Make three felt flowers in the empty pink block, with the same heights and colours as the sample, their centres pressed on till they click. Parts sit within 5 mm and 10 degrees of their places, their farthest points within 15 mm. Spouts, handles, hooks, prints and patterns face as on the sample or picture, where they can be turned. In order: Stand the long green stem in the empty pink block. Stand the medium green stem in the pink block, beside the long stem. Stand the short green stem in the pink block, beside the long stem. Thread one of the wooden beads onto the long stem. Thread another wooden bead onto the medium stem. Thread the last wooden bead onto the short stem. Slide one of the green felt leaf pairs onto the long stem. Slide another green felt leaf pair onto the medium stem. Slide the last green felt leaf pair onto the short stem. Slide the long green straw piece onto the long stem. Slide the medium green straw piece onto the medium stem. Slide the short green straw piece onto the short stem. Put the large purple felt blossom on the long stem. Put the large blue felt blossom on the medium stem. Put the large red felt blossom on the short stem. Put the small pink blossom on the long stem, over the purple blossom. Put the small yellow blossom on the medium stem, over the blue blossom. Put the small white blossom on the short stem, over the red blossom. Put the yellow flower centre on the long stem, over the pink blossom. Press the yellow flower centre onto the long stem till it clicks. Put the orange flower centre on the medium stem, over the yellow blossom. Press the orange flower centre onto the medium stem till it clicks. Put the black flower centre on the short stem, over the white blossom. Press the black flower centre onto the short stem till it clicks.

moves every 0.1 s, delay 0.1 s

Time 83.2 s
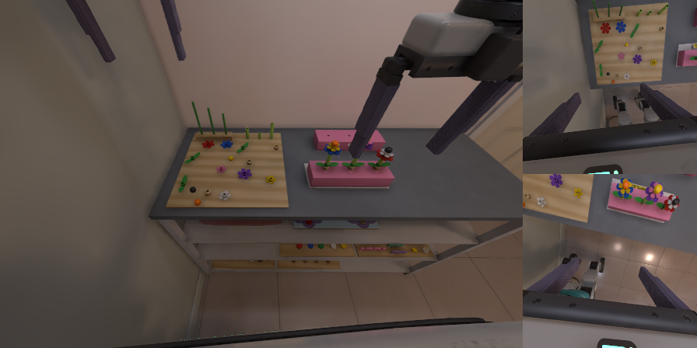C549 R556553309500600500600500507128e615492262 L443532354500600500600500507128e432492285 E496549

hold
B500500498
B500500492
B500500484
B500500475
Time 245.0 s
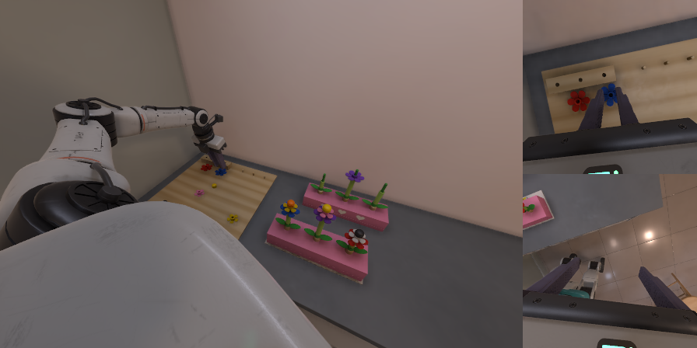C540 R596557227500600500562500422128e592495153 L454629417513596524588500453026e414541336 E551540

L500513500500500500496
L500508500
L500504500500500500497
hold
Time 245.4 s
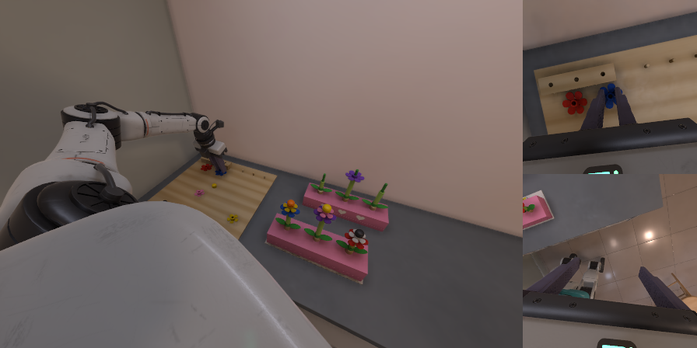C540 R596557227500600500562500422128e592495153 L454634417513596524588500453019e415543337 E551540

L500500500500500500497
hold
L500500500500500500497
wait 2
L500493500500500500508
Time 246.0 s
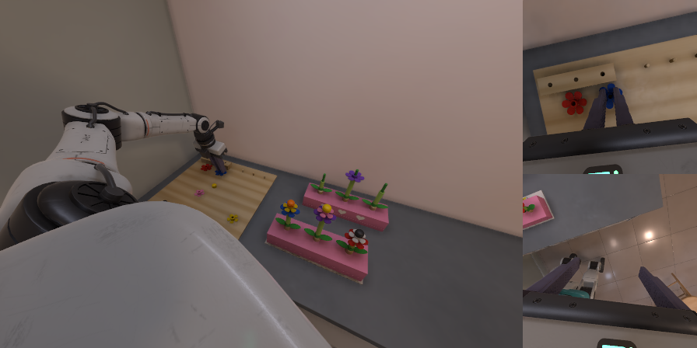C540 R596557227500600500562500422128e592495153 L454634417513596524588500453016e415544337 E551540

L502485499
L510475496
L520468491500501500500
L529466487
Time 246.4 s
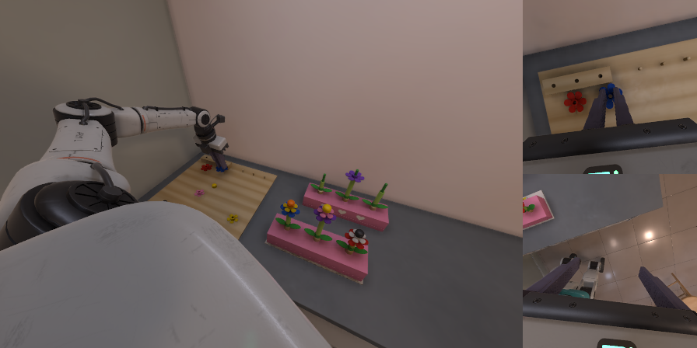C540 R596557227500600500562500422128e592495153 L457626416513596524588500453016e414541336 E551540

L536468484500502500500
L540472483
L543475482499502500500
L545477481499503500500
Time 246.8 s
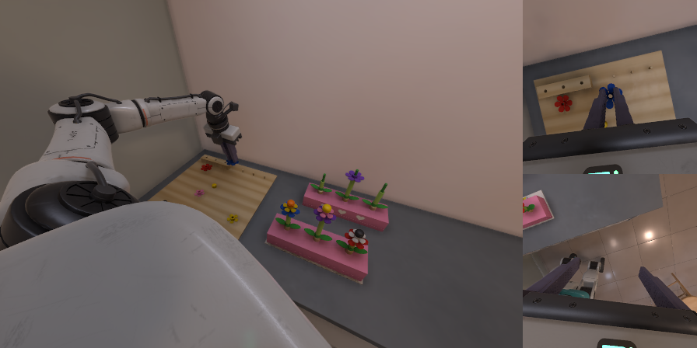C540 R596557227500600500562500422128e592495153 L473612409513596524587500451016e414540336 E551540

L545478481
L545479481500502500500e518507511
L545481481500503500500e522508511
L546481480500503499500e526510512
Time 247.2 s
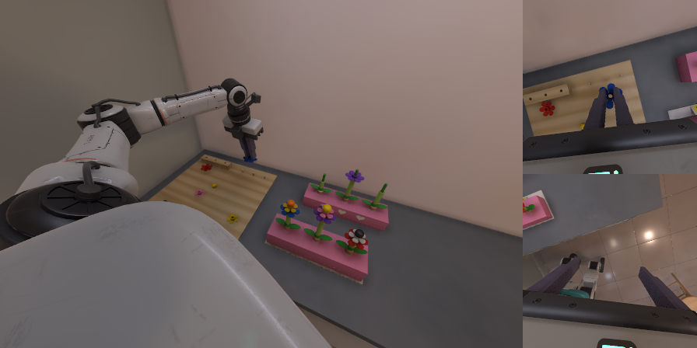C540 R596557227500600500562500422128e592495153 L493603401514596524585501448016e421545341 E551540

L546484479499503500500e530511512
L546483481500502500500
L547484480500502500500
L547485480500503500500
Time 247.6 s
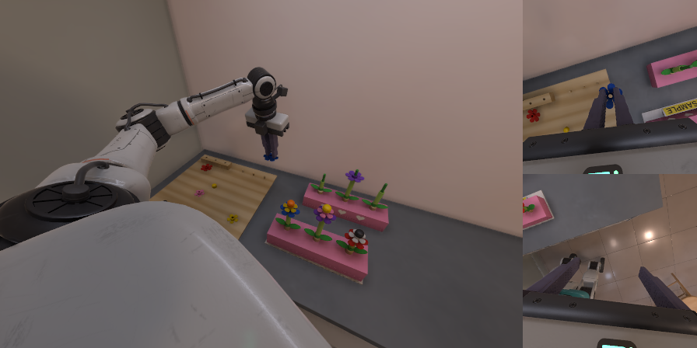C540 R596557227500600500562500422128e592495153 L513595392515596523583500445016e434549346 E551540

L547485480500503500500
L547486480500503499500
L547486479500503499500
L547487479500503500500
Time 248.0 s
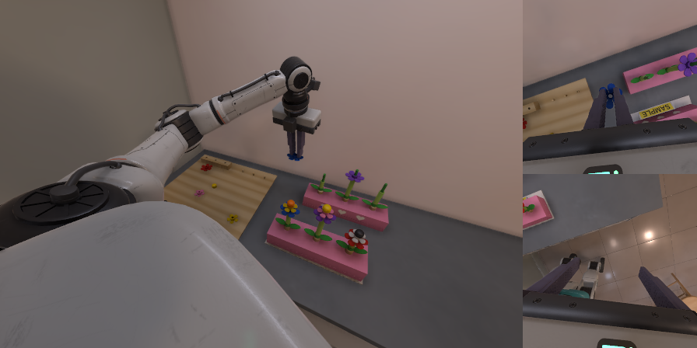C540 R596557227500600500562500422128e592495153 L533589383516596522581500441016e452551349 E551540

L547487480e544494498
L548488480500502499500e544491496
L548488480501503499500e544491493
L547489479501503499500e545491490
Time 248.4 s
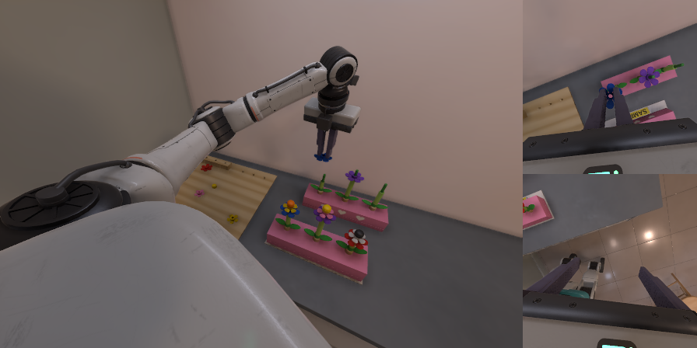C540 R596557227500600500562500422128e592495153 L554583374517596521579500438016e472549349 E551540

L548490479500502499500e544488487
L548491480500502500500
L548491480500502500500
L547492480501502499500
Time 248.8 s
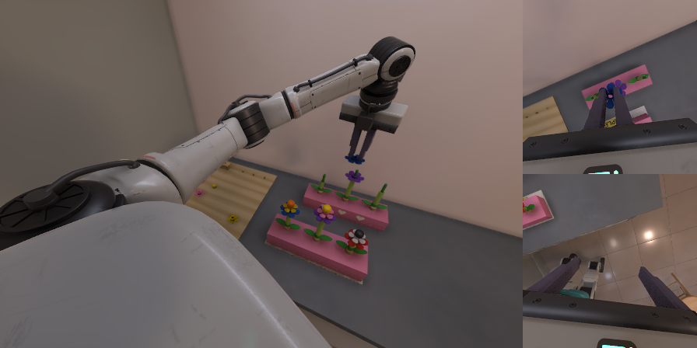C540 R596557227500600500562500422128e592495153 L575579365517596521576500435016e492544343 E551540

L545494480501502499500
L539498483
L532501487
L520505492
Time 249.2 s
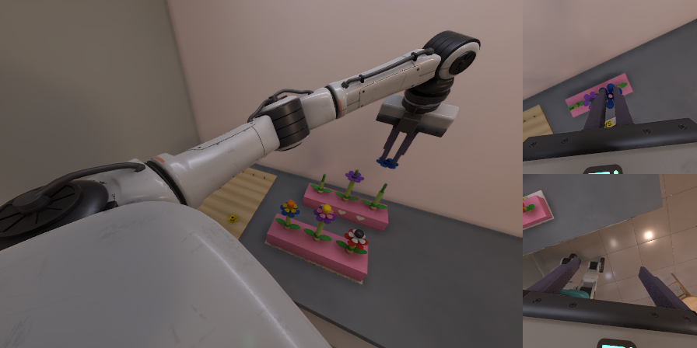C540 R596557227500600500562500422128e592495153 L593577357517596521575501434016e510537331 E551540

L510506496500501499500
L504505499
hold
hold
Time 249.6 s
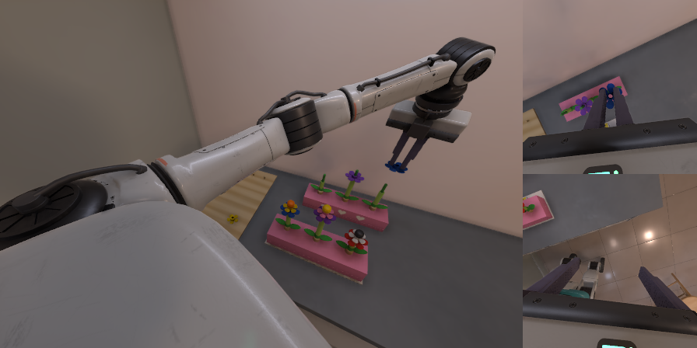C540 R596557227500600500562500422128e592495153 L597579355519596521575500433016e515537326 E551540

hold
L500506500500501500500
L500513500500503500500
L500521501500504501500
L500525501500504500500
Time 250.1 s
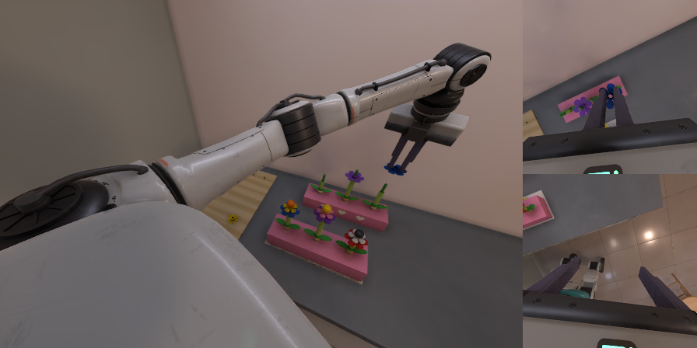C540 R596557227500600500562500422128e592495153 L597582355519596520573500432016e514539327 E551540

L501524499500503500500
L500519499
L500514500500501500500
L500511501
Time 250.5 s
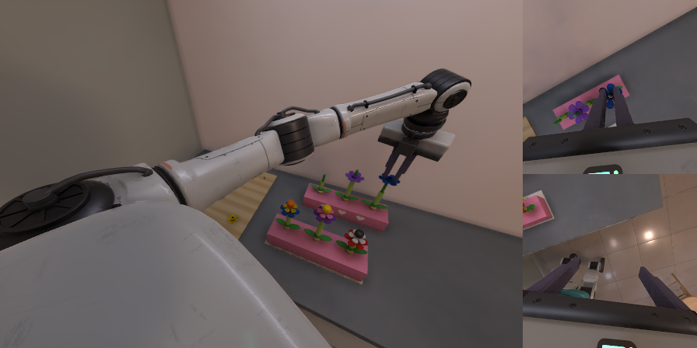C540 R596557227500600500562500422128e592495153 L598592355519596519570500429016e513544328 E551540

L500508501
L500509500
L500513499
L500516499
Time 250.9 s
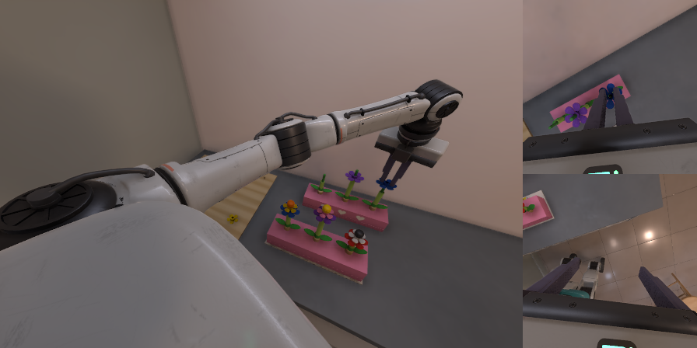C540 R596557227500600500562500422128e592495153 L598596355520596519570500428016e512547328 E551540

L500514500
L500510500
hold
L500501500
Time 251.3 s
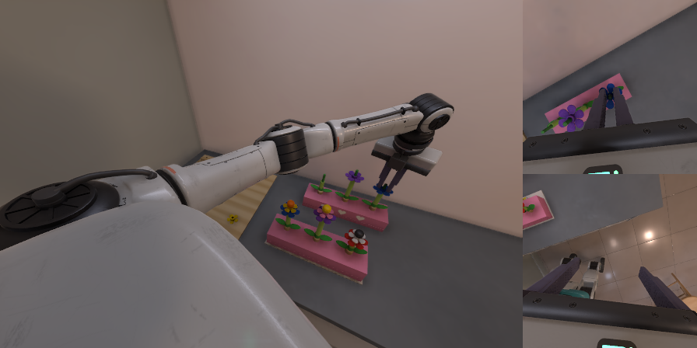C540 R596557227500600500562500422128e592495153 L598602355520596519570500428016e512550328 E551540

hold
hold
L500500500500500500510
L500500500500500500509
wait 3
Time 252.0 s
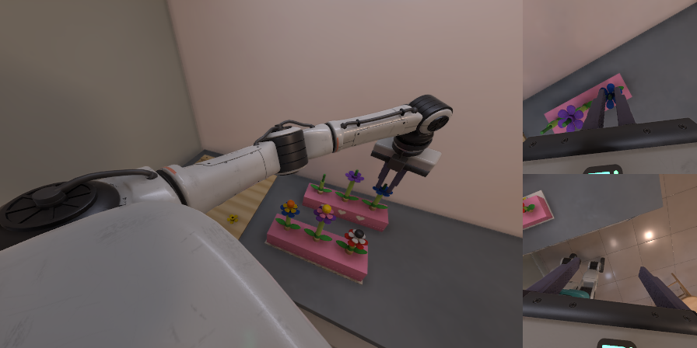C540 R596557227500600500562500422128e592495153 L598602355520596519570500428025e512550328 E551540

hold
L498497498
L495492494e493496507
L490486490
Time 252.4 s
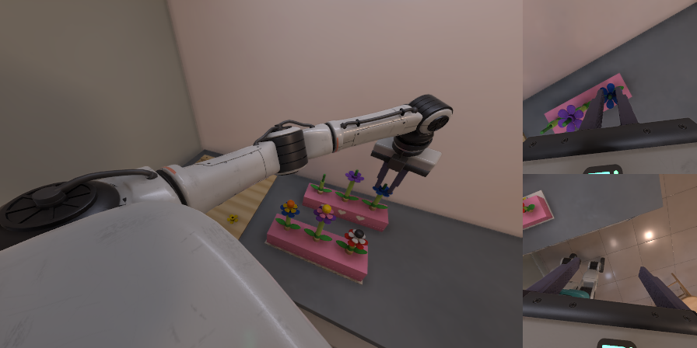C540 R596557227500600500562500422128e592495153 L597602355520596519570500428025e511550329 E551540

L485480487
L477475488499499500500
L468473494
L460475503499498501500
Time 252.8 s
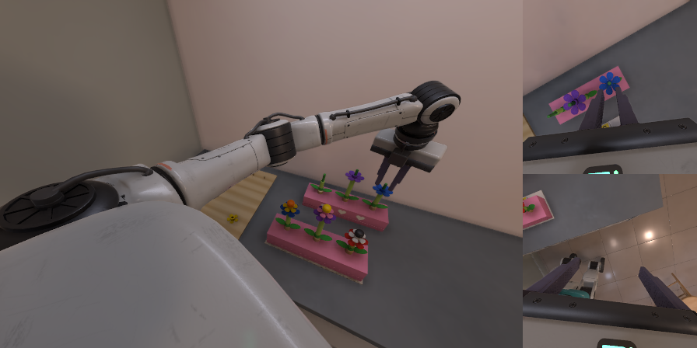C540 R596557227500600500562500422128e592495153 L591593350520596520570500429025e505549334 E551540

L454481513499497501500
L452487520500497501500
L451493523500497501500
L451497525499496501500
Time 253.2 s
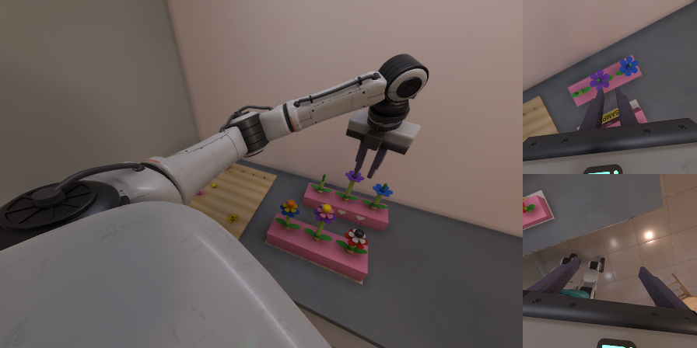C540 R596557227500600500562500422128e592495153 L572584354519596520573500431025e490549343 E551540

L452501526499496500500
L453503526500496500500e454500510
L453505526500496501500
L453506526499496501500
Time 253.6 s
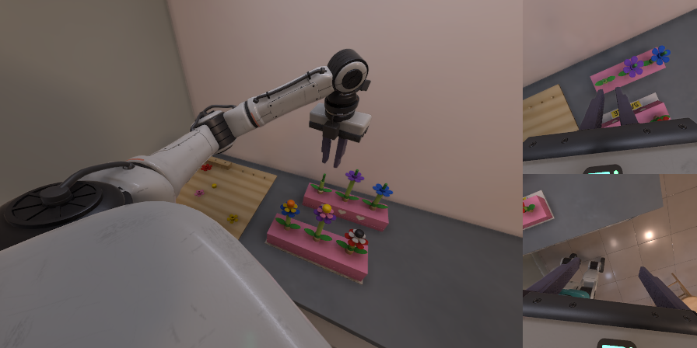C540 R596557227500600500562500422128e592495152 L551584365518596521576500435025e470550349 E551540

L453508526499496501500
L453509526500496500500
L454510526500496500500
L454511525500496501500
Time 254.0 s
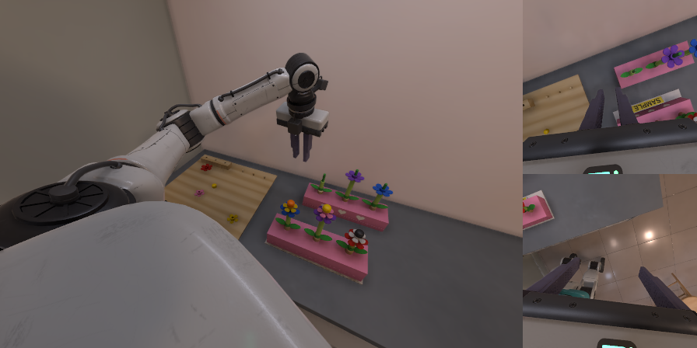C540 R596557227500600500562500422128e592495152 L531587377517596522580500440025e451551349 E551540

L454512525500495501500
L454513525500495500500
L454513525500496500500
L454514524500496500500
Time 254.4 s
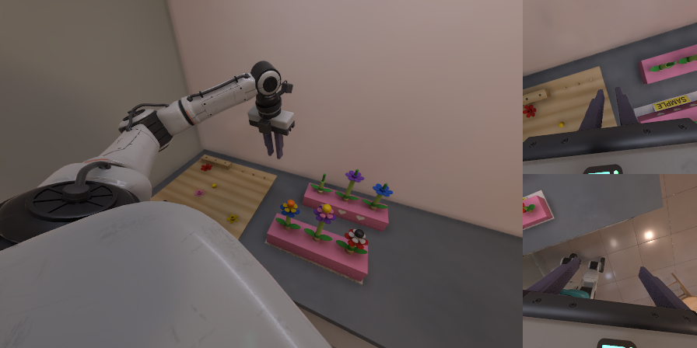C540 R596557227500600500562500422128e592495153 L510593388515596523584500446025e433549346 E551540

L454515524500495500500
L455515524500495500500
L455516524500496500500
L454517523501496500500
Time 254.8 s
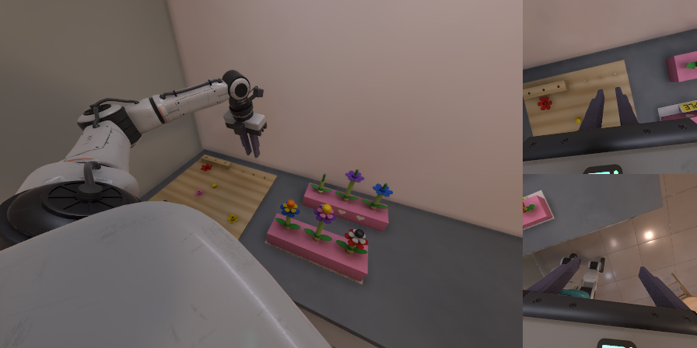C540 R596557227500600500562500422128e592495153 L491599398514596523587499451025e420544340 E551540

L454517523501496501500
L454517523500496501500
L455518523500496500500
L455519523500496500500
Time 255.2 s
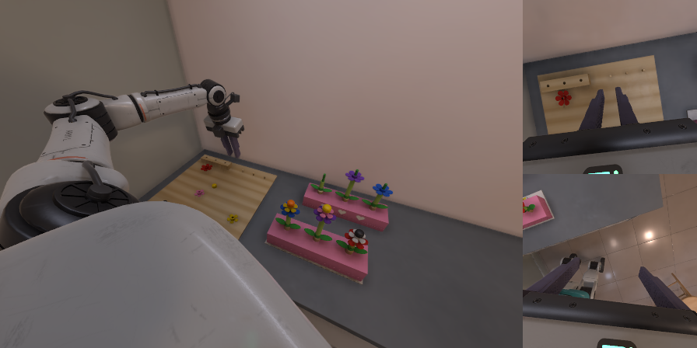C540 R596557227500600500562500422128e592495153 L471607409512596524590500456025e413539336 E551540

L455519522500497500500
L456519522501497500500
L457520521501497501500
L462520518500498501500
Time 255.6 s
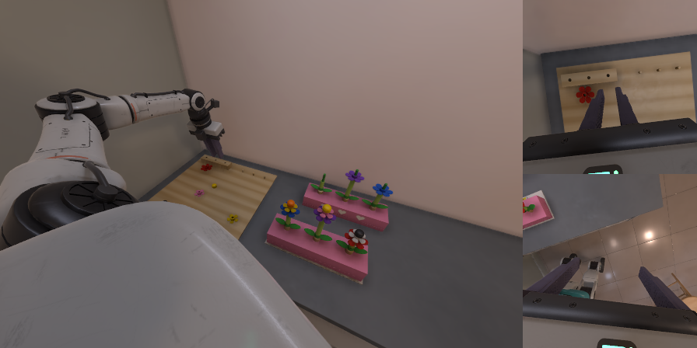C540 R596557227500600500562500422128e592495153 L451615418511596525592499461025e411538335 E551540

L469519515500498500500
L478516511
L487512506
L494508503
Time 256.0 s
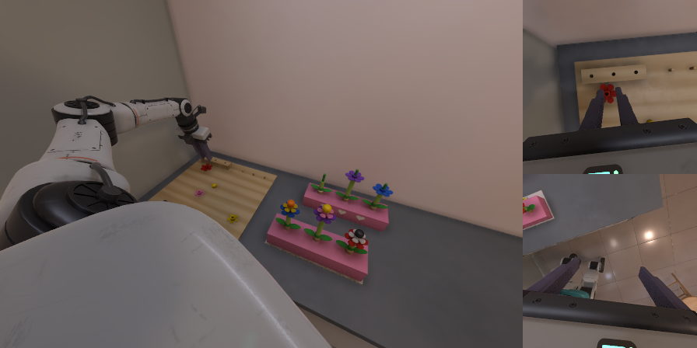C540 R596557227500600500562500422128e592495152 L437623425511596525593499463025e414542337 E551540

L498504501
hold
hold
hold
